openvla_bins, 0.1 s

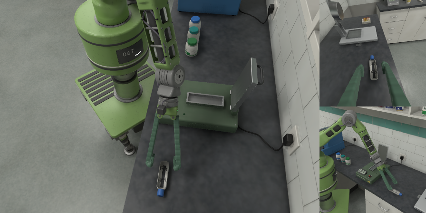R 14 204 889, -7 96 25, -99 -10 11, 75. Camera 926, -4 -56 -83

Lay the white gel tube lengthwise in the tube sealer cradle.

128 134 130 128 128 128 98
